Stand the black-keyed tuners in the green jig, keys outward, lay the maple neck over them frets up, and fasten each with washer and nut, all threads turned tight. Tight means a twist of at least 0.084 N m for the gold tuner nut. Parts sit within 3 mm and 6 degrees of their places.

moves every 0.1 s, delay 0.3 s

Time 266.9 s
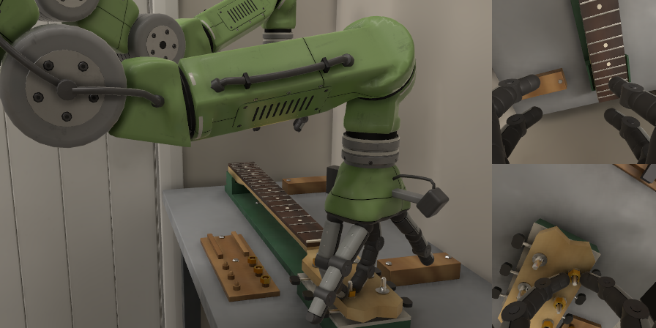C514 R532575401500600500423500436126t518396628i518603628m482513645r482488645e460514373 L514552541500600500400500503066t519541646i518459646m482459646r482541646e459511491

R491500499500555500500
R491500501500556500500
R492500503500556500500
R493500504500555500500
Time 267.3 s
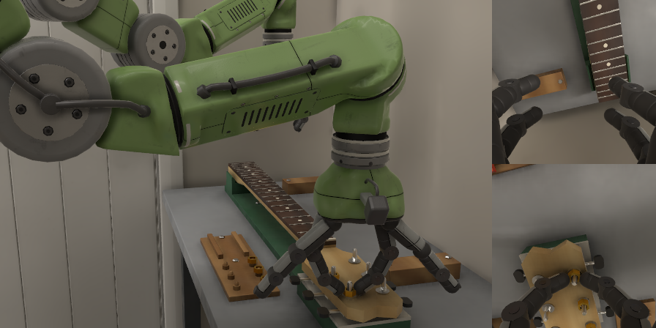C514 R529575400500600500400500494126t518396628i518603628m482513645r482487645e457516371 L514552541500600500400500503066t519541646i518459646m482459646r482541646e459511491

R494500505500556500500
R495499506500556500500
R497499507501556500500
R499500508501556500500
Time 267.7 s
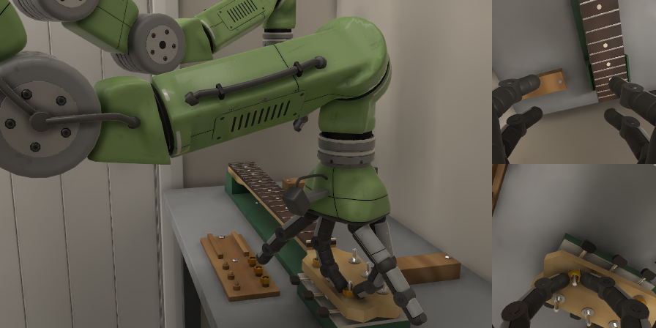C514 R526575401501600500429500571126t518396628i518603628m482513645r482488645e455519371 L514552541500600500400500503066t519541646i518459646m482459646r482541646e459511491

R501500507500555500500
R501500506500551500500
R501500504501532500500
R500500501501512500500
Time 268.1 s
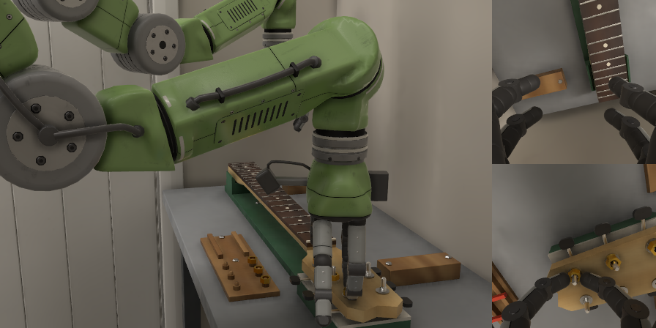C514 R525575405501600500518500598126t518396628i518603628m482514645r482488645e456522371 L514552541500600500400500503066t519541646i518459646m482459646r482541646e459511491

hold
hold
Rm500504499r500497499
hold
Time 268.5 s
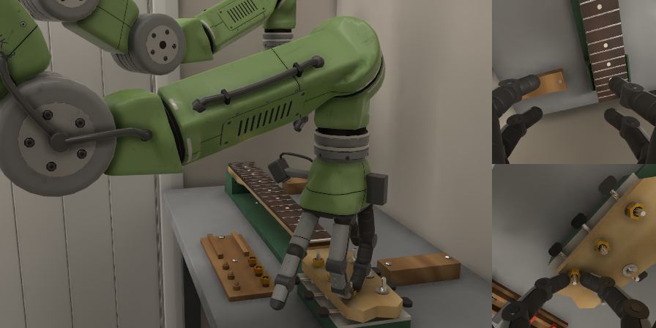C514 R526575407501600500555500584126t518396628i518603628m482513645r482488645e457524372 L514552541500600500400500503066t519541646i518459646m482459646r482541646e459511491

Rr500497499
Rm500504501r500496500
R499499499m500502502r500496502
Rm500500502r500498502
hold
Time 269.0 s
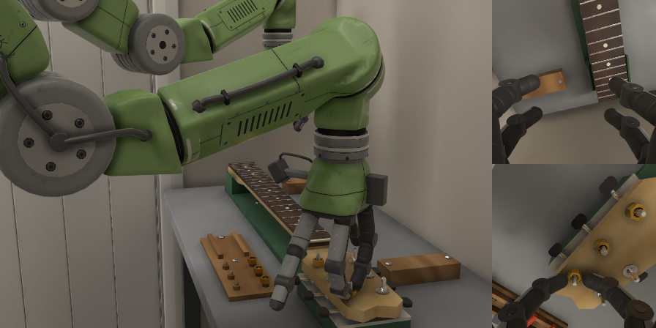C514 R525575407500600500555500584126t518396628i518603628m482517644r482485644e457524372 L514552541500600500400500503066t519541646i518459646m482459646r482541646e459511491

Rm500499501r500500501
Rm500498501
Rm500498501
Rm500498501
hold
Rm500499500
R499498498m500501499
R499495499m500502499
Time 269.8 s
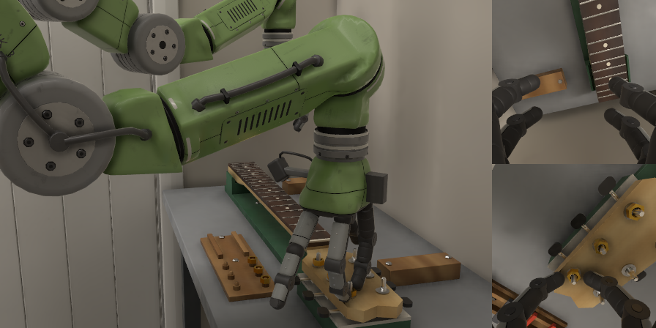C514 R526575407501600500554499584126t518396628i518603628m482517647r482482646e457524372 L514552541500600500400500503066t519541646i518459646m482459646r482541646e459511491

R498489501
R495484504500499500500m500501500
R485483516500497500500
R475484529500496500500
R469490536500495501500
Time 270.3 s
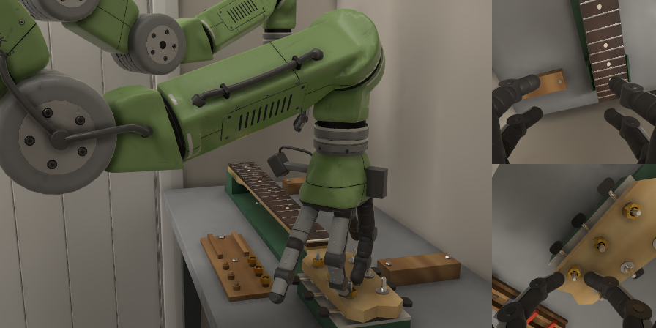C514 R525573407501600500555500584126t518396628i518603628m482518646r482482646e457523372 L514552541500600500400500503066t519541646i518459646m482459646r482541646e459511491

R466497539500495501500e498497503
R466504539500495500500
R468511536501495500500
R478520525501496501500
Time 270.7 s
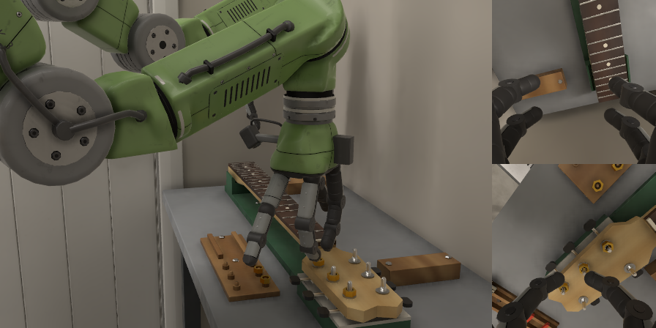C514 R516566418500600500550500587126t518396628i518603628m482518646r482482646e456522373 L514552541500600500400500503066t519541646i518459646m482459646r482541646e459511491

R488527513
R495523505
R498515501
R499508499
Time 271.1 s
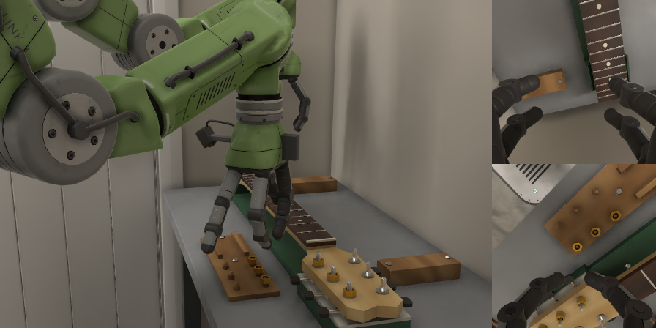C514 R503571433500600499543501590126t518396628i518603628m482518646r482482646e455523374 L514552541500600500400500503066t519541646i518459646m482459646r482541646e459511491

R499502498
hold
hold
R500505499
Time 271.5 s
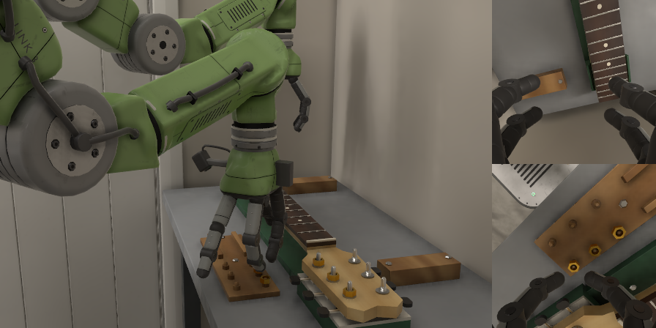C514 R502579435500600499543501590126t518396628i518603628m482518646r482482646e455525374 L514552541500600500400500503066t519541646i518459646m482459646r482541646e459511491

R500510498
R500512498
R500511498
R500508499
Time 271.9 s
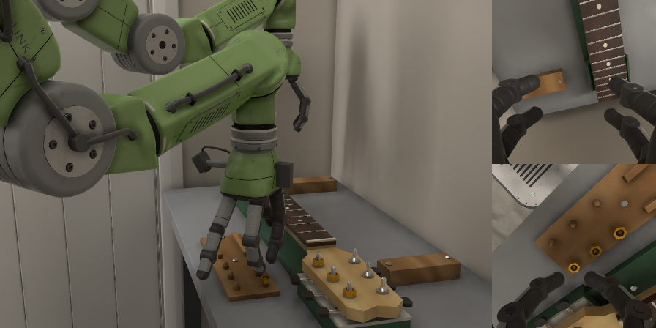C514 R502580435500600500543500590126t518396628i518603628m482518646r482482646e455525374 L514552541500600500400500503066t519541646i518459646m482459646r482541646e459511491

R499505499
R499502499
R499500499501499499500
hold
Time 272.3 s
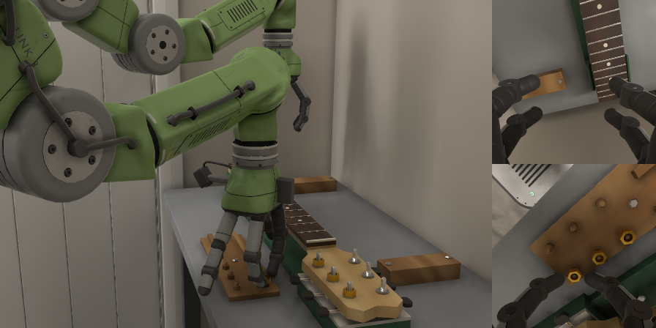C514 R502584434500600500543501590126t518396628i518603628m482518646r482482646e455526374 L514552541500600500400500503066t519541646i518459646m482459646r482541646e459511491

R499500499500500500500
hold
Rm500497501r500503501
Rm500492497r500508497
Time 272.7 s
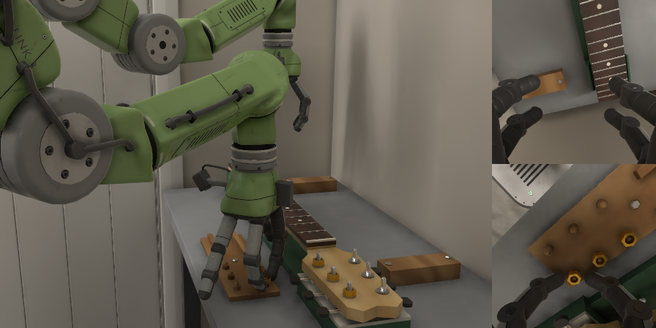C514 R502585434500600500542500591126t518396628i518603628m482518646r482482646e454526373 L514552541500600500400500503066t519541646i518459646m482459646r482541646e459511491

Rm500492497r500508497
Rm500492497r500508497
Rm500492497r500508497
hold
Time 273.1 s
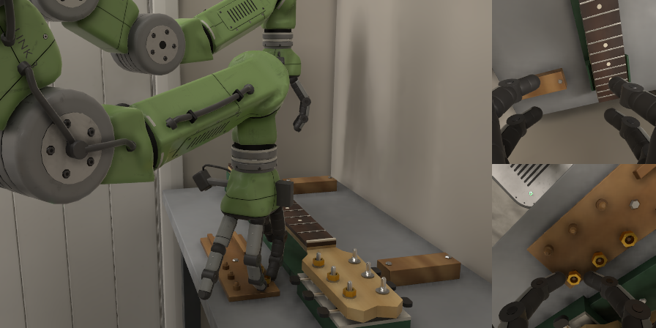C514 R502585435500600500543500590126t518396628i518603628m482516646r482484646e455526373 L514552541500600500400500503066t519541646i518459646m482459646r482541646e459511491

hold
hold
hold
hold
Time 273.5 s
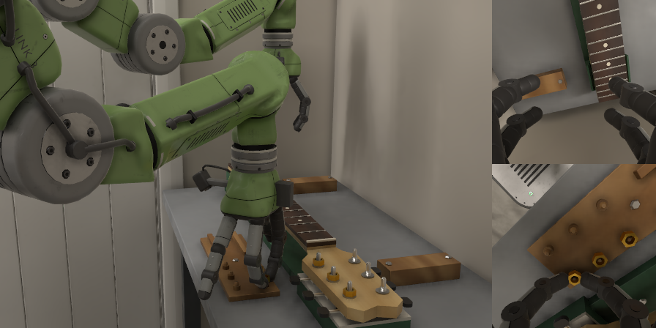C514 R502585435500600500543500590126t518396628i518603628m482513645r482487645e455526373 L514552541500600500400500503066t519541646i518459646m482459646r482541646e459511491

R499497499
R499495499
R500493499
R500490499
R499485498
R499478498500498500500
R503471497500486500500
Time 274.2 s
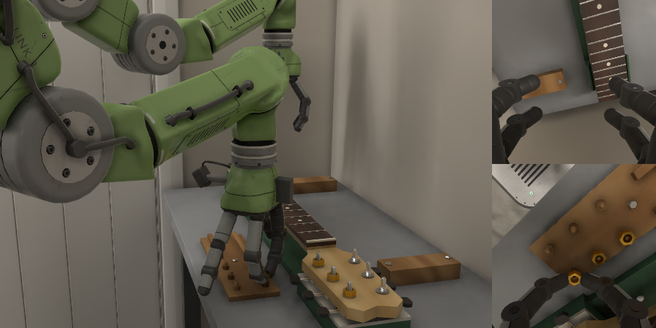C514 R502583435500600500543500590126t518396628i518603628m482513645r482487645e455526373 L514552541500600500400500503066t519541646i518459646m482459646r482541646e459511491

R505469494500473500500
R508477491500461500500
R511487490500452500500
R514493490499449500500
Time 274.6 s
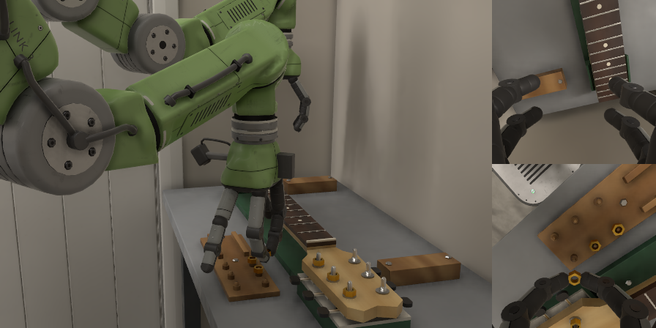C514 R502574434500600500534500594126t518396628i518603628m482513645r482487645e455524374 L514552541500600500400500503066t519541646i518459646m482459646r482541646e459511491

R515495490499448500500e504487502
R516497491500448500500
R516498492500448500500
R518498493500448499500
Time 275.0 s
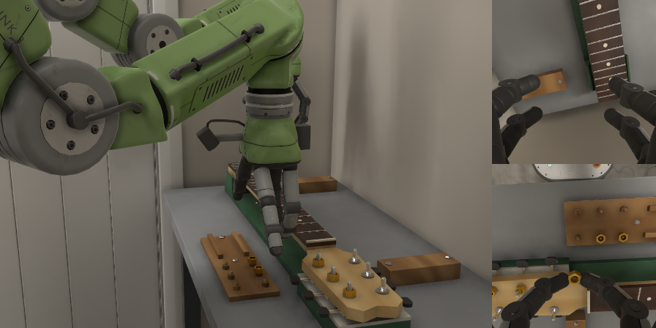C514 R507567430500600500468500595126t518396628i518603628m482513645r482487645e456520374 L514552541500600500400500503066t519541646i518459646m482459646r482541646e459511491

R519498494500448499500
R519499495500448500500
R520499497500448500500
R520499499501449499500
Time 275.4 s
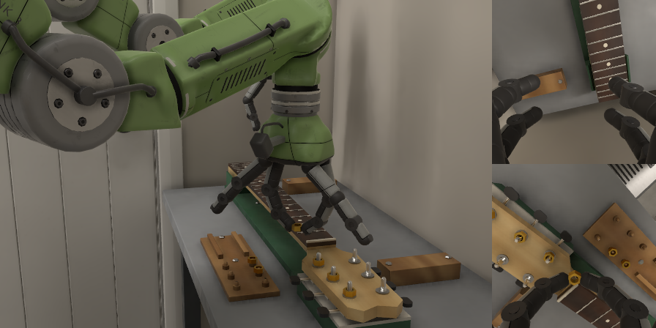C514 R515566427499600500410500543126t518396628i518603628m482513645r482487645e459515376 L514552541500600500400500503066t519541646i518459646m482459646r482541646e459511491

R519500500501449499500
R518500501500449499500
R517500502500448499500
R516500504500448500500
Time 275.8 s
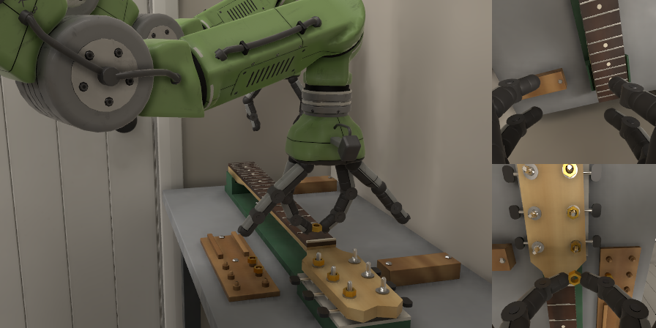C514 R524566426499600500406499466126t518396628i518603628m482513645r482487645e464512379 L514552541500600500400500503066t519541646i518459646m482459646r482541646e459511491

R514502504500449500500
R513502504501451499500e511490507
R511502504501455499500
R507504503500463500500
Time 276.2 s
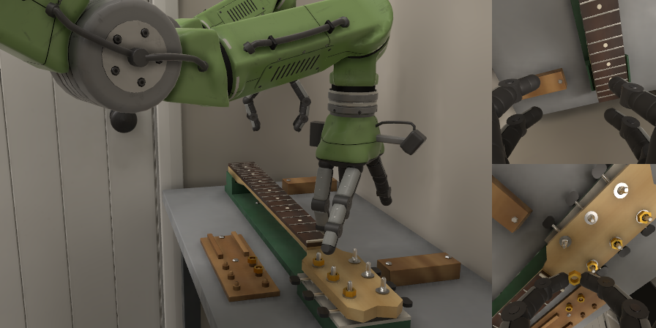C514 R531566427499600500449499414126t518396628i518603628m482513645r482487645e470508383 L514552541500600500400500503066t519541646i518459646m482459646r482541646e458511491

R505505503500470500500
R503506501501479499500
R501506500501488499500
R500505499500495500500
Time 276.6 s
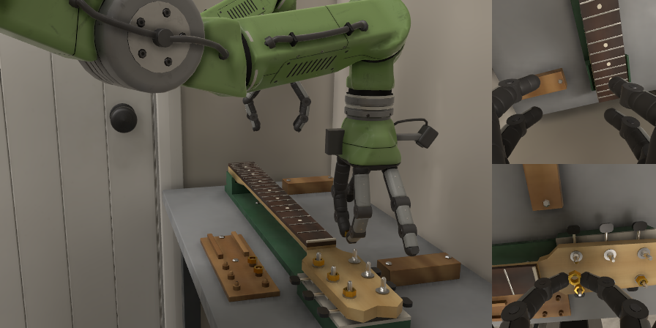C514 R537568430499600499524499403126t518396628i518603628m482513645r482487645e475504386 L514552541500600500400500503066t519541646i518459646m482459646r482541646e458511491

hold
hold
R499499499
hold
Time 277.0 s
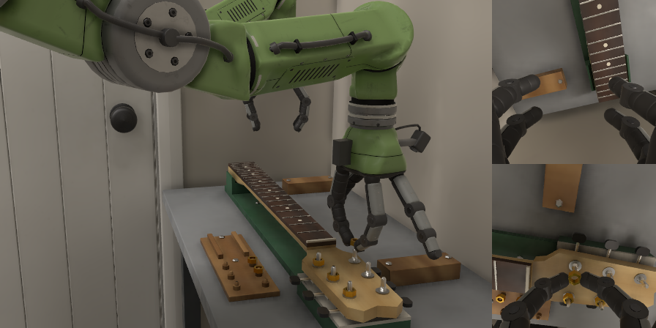C514 R539571431500600499544500410126t518396628i518603628m482513645r482487645e476505386 L514552541500600500400500503066t519541646i518459646m482459646r482541646e458511491

R498503498
R498507497501500500500
R499509498
R499508499
R499506499
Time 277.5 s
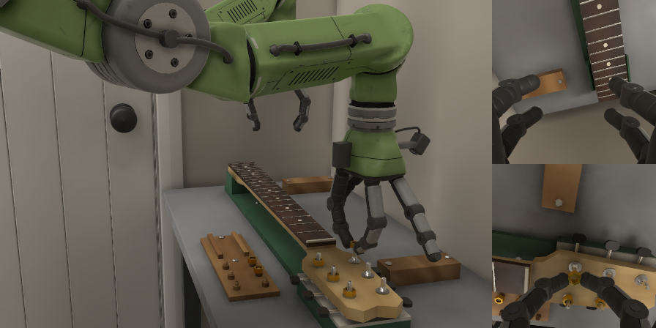C514 R538572431500600500544500410126t518396628i518603628m482513645r482487645e475505386 L514552541500600500400500503066t519541646i518459646m482459646r482541646e458511491

R499503499
R500501499500502500500
R500501498500506500500m500494498r500506498
R500501497500513499500
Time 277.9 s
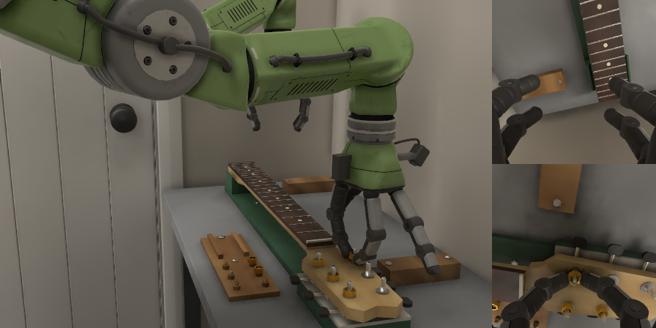C514 R538575430500600500544500410126t518396628i518603628m482513644r482488645e475506386 L514552541500600500400500503066t519541646i518459646m482459646r482541646e458511491

R500501496500521500500
R500501494500533500500
R499501493500543500500
R498501492500550500500m500496499r500504499
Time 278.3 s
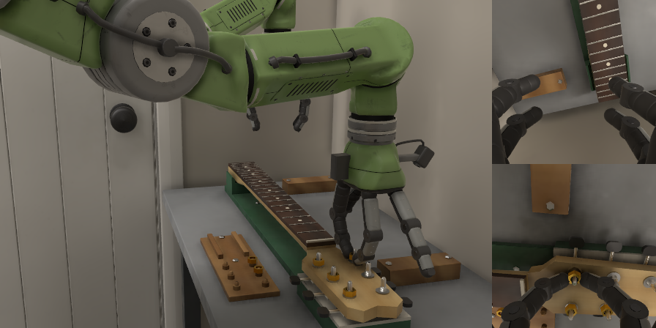C514 R539575430500600500531500405126t518396628i518603628m482513644r482488644e475507386 L514552541500600500400500503066t519541646i518459646m482459646r482541646e458511491

R497501491500556500500
R495501491500558500500
R493501492499558500500
R492501494499558500500
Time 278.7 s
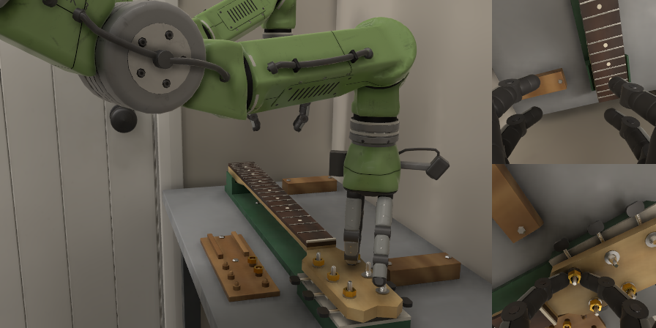C514 R539575427500600500465500406126t518396628i518603628m482513645r482488645e474509385 L514552541500600500400500503066t519541646i518459646m482459646r482541646e459511491

R491501496500559500500
R491501497500559500500
R491501499500559500500
R491501501500559500500
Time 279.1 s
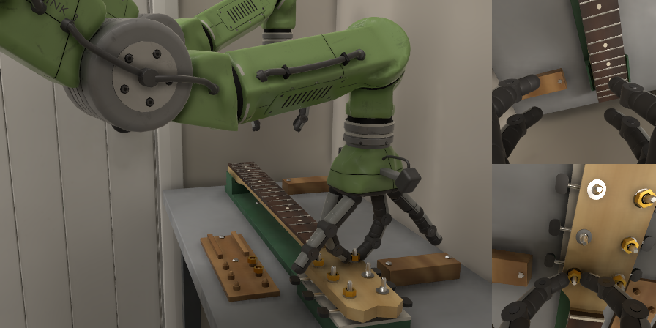C514 R536575425500600500406500467126t518396628i518603628m482513645r482487645e472513382 L514552541500600500400500503066t519541646i518459646m482459646r482541646e458511491

R492501503500559501500
R493501504500558501500
R494501505499559501500
R496501506500558501500
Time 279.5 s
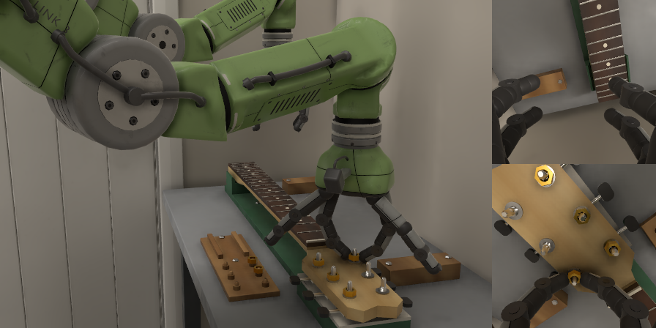C514 R533575425501600500415500553126t518396628i518603628m482513645r482487645e469516381 L514552541500600500400500503066t519541646i518459646m482459646r482541646e459511491

R497501507500559500500m500497499r500503499e503502504
R499501507500559500500
R501501507500559500500
R503501506500558500500
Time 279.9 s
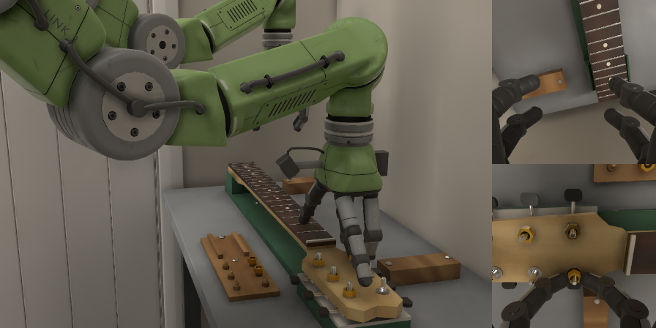C514 R531575428500600500487500599126t518396628i518603628m482513645r482488645e469519382 L514552541500600500400500503066t519541646i518459646m482459646r482541646e459511491

R504500505501559501500
R505500503501558500500
R506500502500554500500
R503500501500534500500
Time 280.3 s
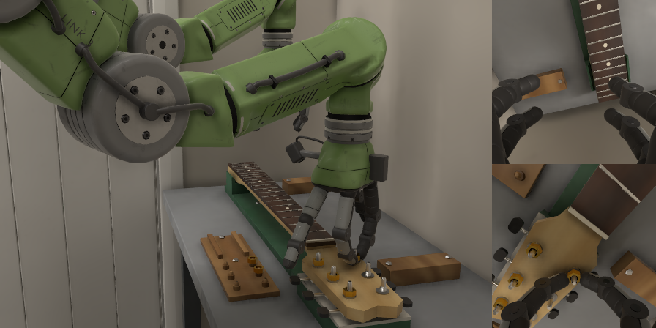C514 R532575431500600500569500573126t518396628i518603628m482513645r482487645e471520384 L514552541500600500400500503066t519541646i518459646m482459646r482541646e459511491

hold
hold
hold
Rm500503499r500497499
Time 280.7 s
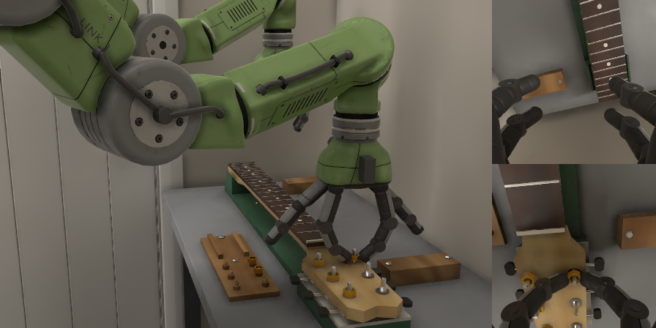C514 R534575433500600500598500518126t518396628i518603628m482513645r482487645e473521386 L514552541500600500400500503066t519541646i518459646m482459646r482541646e458511491

hold
Rm500503499
Rm500504500r500495501
Rm500504501r500497501
Rm500502502r500497502
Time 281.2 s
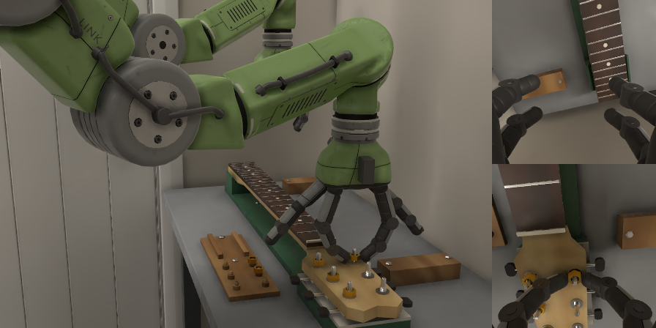C514 R534575433500600500598500518126t518396628i518603628m482515644r482485644e473521386 L514552541500600500400500503066t519541646i518459646m482459646r482541646e458511491

Rm500500501
hold
Rr500497502
Rr500496502
hold
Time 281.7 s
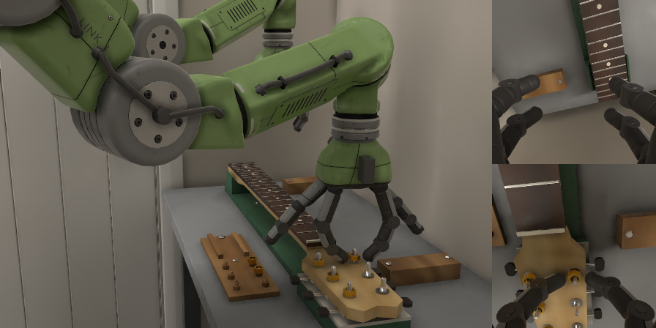C514 R534575433500600500598500518126t518396628i518603628m482518645r482483645e473521386 L514552541500600500400500503066t519541646i518459646m482459646r482541646e458511491

Rr500495501
R499501499500499500500r500494501
R497498499500489500500
R495495498501476500500r500494501
R494495496501461500500r500499500
R493498495500450500500m500500501r500503500
R494499493500445500500r500504500
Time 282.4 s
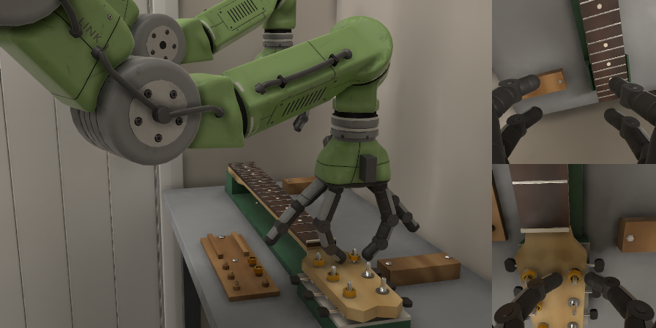C514 R533574433500600500595500530126t518396628i518603628m482518645r482479646e473521386 L514552541500600500400500503066t519541646i518459646m482459646r482541646e458511491

R495499492500445500500
R496500492500445500500r500502501e496493496
R498500491500444500500e497492496
R500500491500444500500e499493497
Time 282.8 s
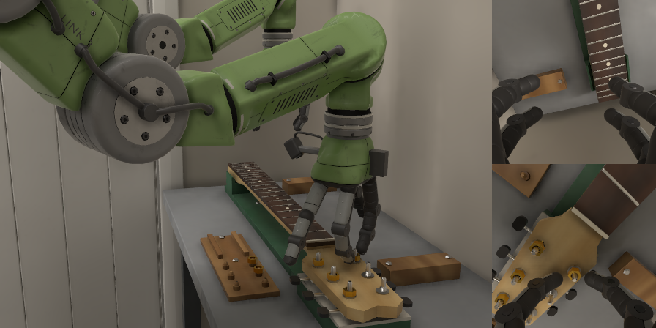C514 R531574431500600500549500587126t518396628i518603628m482518646r482480646e470520384 L514552541500600500400500503066t519541646i518459646m482459646r482541646e458511491

R501500491500445500500
R503499492500445500500
R504499493500444500500
R505500494500445500500m500500501
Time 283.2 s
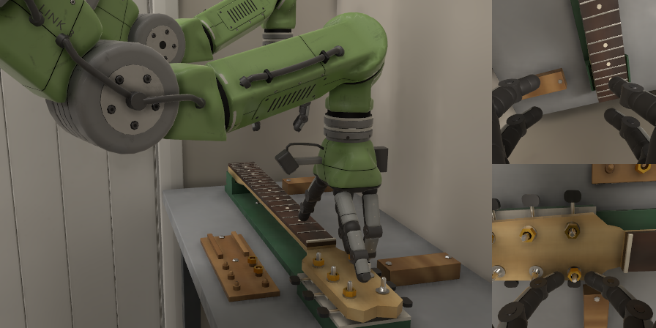C514 R531574427500600500467500594126t518396628i518603628m482518646r482482647e468517382 L514552541500600500400500503066t519541646i518459646m482459646r482541646e459511491

R506500495500445500500
R507499497500444499500
R508499499500445499500
R507499500500444500500
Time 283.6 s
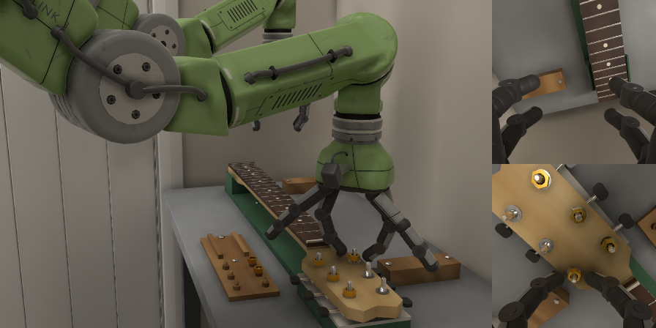C514 R533574425500600500407499537126t518396628i518603628m482519647r482482647e469515381 L514552541500600500400500503066t519541646i518459646m482459646r482541646e459511491

R507499502500445500500
R506500503500445500500
R505499505501444500500e506489505
R503499506501444499500
